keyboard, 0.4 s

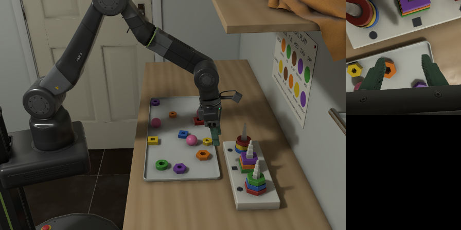R 128 689 1044, 18 98 -4, -18 0 -98, 57. Base. Camera 1619, -1 50 87, 100 3 0

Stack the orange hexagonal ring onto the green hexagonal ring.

> a33 f47 w49 q8
